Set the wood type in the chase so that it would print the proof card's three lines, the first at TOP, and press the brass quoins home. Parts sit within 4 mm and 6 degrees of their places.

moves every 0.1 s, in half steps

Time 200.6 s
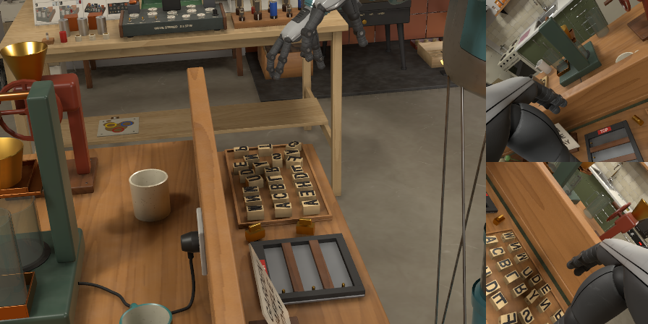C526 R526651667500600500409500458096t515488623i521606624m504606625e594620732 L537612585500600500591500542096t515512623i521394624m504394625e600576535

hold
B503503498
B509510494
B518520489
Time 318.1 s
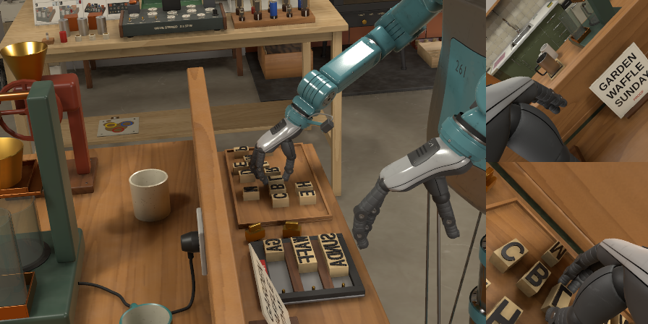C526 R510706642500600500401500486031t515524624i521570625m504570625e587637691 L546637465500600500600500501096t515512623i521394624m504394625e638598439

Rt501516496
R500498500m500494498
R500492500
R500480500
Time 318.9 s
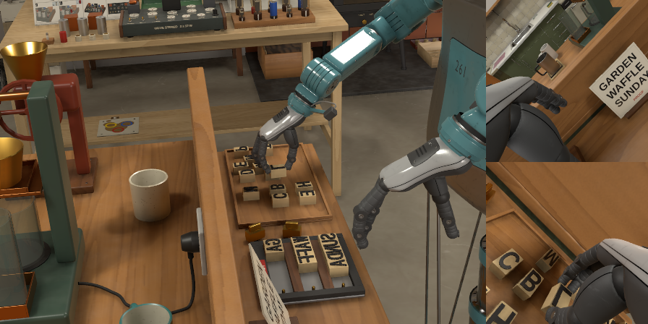C526 R512699641500600500401500487031t515524624i522570625m504570625e588632694 L546637465500600500600500501096t515512623i521394624m504394625e638598439

R547504488500508500500
R537520490
R520534495
R506538500
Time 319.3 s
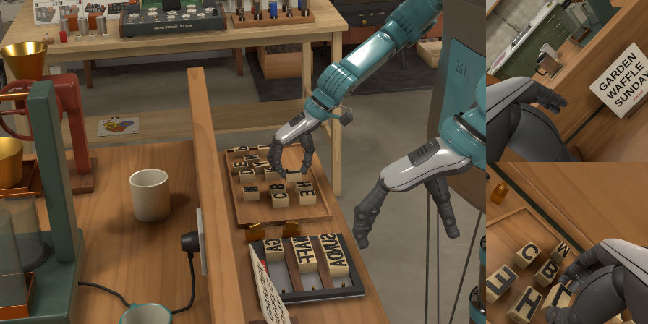C526 R520702640500600500400500490031t515524624i522570625m504570625e594636693 L547637465500600500600500501096t515512623i521394624m504394625e638598439

R499528501
R500518500
hold
hold
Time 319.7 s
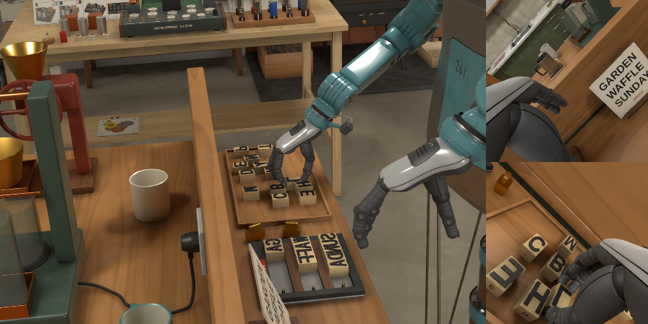C526 R520706640500600500400500490031t515524624i522570625m504570625e595638691 L546637465500600500600500501096t515512623i521394624m504394625e638598439

hold
Rt501508498i499495499m500497499
Rt499500500i500499500m500499500
Rt500499500i500501500m500501500
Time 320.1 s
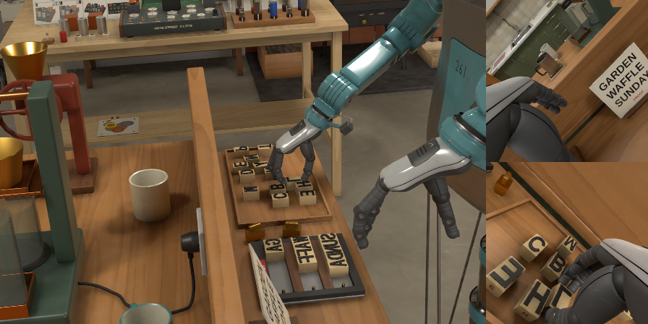C526 R520706640500600500400500490033t515522624i521570626m504571625e595638691 L546637465500600500600500501096t515512623i521394624m504394625e638598439

Rt500499500i500502500m500502500
Rt500499500i500503500m500503500
Rt500498500i500503500m500503500
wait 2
Rt500499500
R500498500
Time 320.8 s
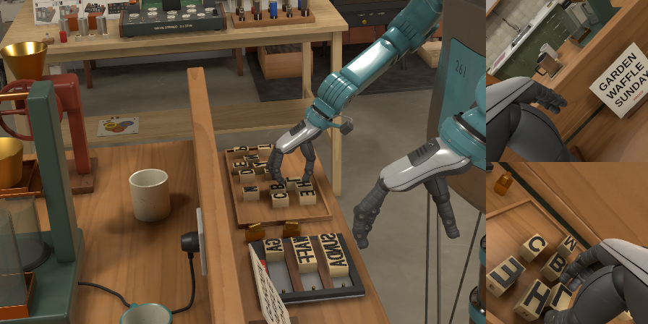C526 R520706640500600500400500490040t515520624i521574626m504575625e595638691 L546637465500600500600500501096t515512623i521394624m504394625e638598439

R500488500
R500470500
R500462500500494497500
R499462501502482496500e468446530
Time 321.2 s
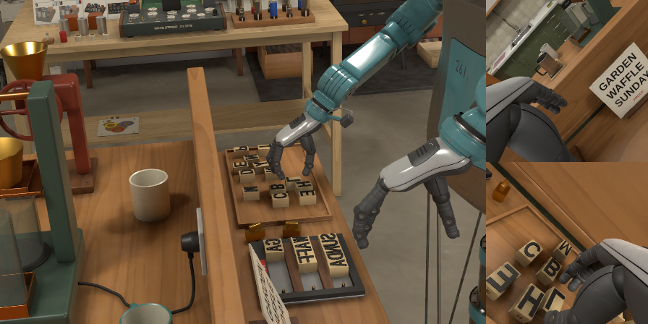C526 R520701640501600500401501489040t515520624i521574626m504575625e594634694 L546637465500600500600500501096t515512623i521394624m504394625e638598439

R497472500502462493500
R499486499503444489500
R497494500505434487500
R497496500506428486500
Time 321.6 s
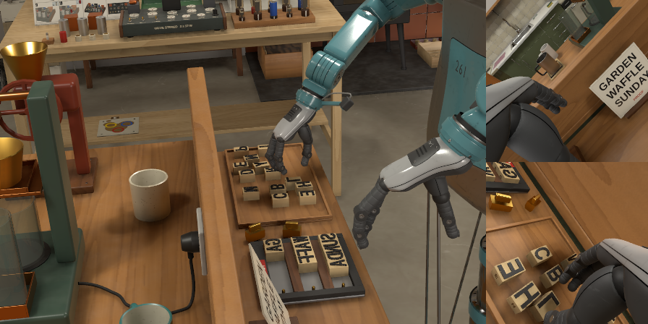C526 R520698640507600504412508454040t515520624i521574626m504575625e582618699 L546637465500600500600500501096t515512623i521394624m504394625e638598439

R497496500507424487500
R497496500509420492500
R500498500507420493500
R501498499506418494500
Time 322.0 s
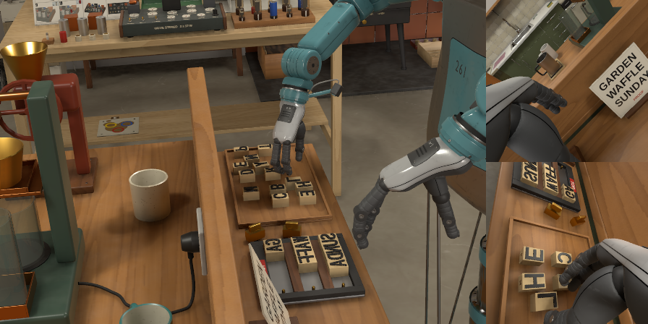C526 R520697640508598515451517414040t515520624i521574626m504575625e574615698 L546637465500600500600500501096t515512623i521394624m504394625e638598439

R501498499506418497500
R501500499504418499500
R503500500503418500500
R503500500500418500500
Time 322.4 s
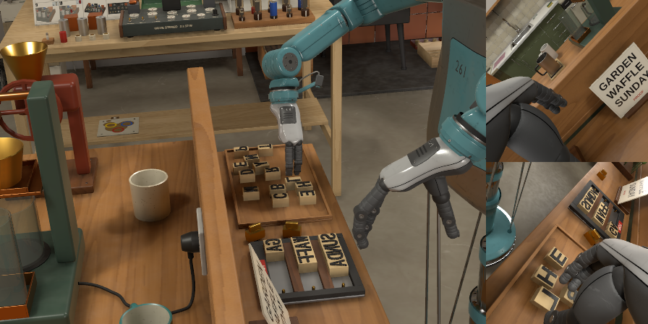C526 R520697640498598520509520402040t515520624i521574626m504575625e569622694 L546637465500600500600500501096t515512623i521394624m504394625e638598439

R501500501499420499500
R500502503497420497500
R500502503493418496500
R500502503493418493500
